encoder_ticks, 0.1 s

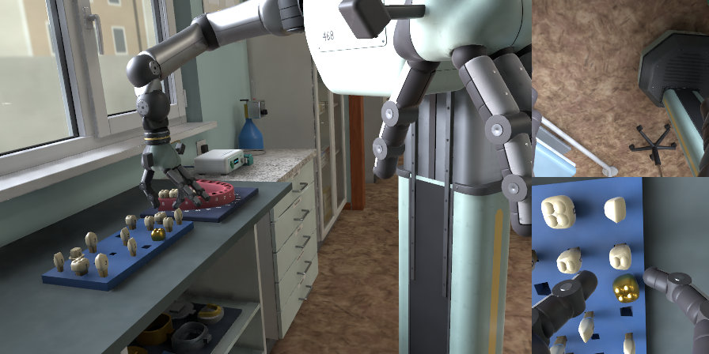R joints 80 76 -101 116 -72 -12 -5, 392 -400 92, 0 -1 -100, -69 72 -1, 36, tips 0 -28 145, 23 101 131, 0 26 146, -23 103 129. L joints 2 129 -9 130 -58 25 -136, 354 434 312, 0 0 -100, 0 -100 0, 126, tips 0 76 145, 23 -74 147, 0 -74 147, -23 -74 147. Torso joints 784. Base. Camera 612 668 403, -41 -88 -24, -90 43 -7
2961,2912,893,3367,1227,1917,1987,36,0,-28,145,23,101,131,0,26,146,-23,103,129,2075,3518,1943,3532,1383,2335,496,126,0,76,145,23,-74,147,0,-74,147,-23,-74,147,784,0,0,2048

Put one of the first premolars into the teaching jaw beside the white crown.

2957,2913,893,3364,1237,1917,1976,36,0,-28,144,23,103,128,0,26,146,-23,103,129,2075,3518,1942,3532,1383,2335,495,126,0,76,145,23,-74,147,0,-74,147,-23,-74,147,784,0,0,2048
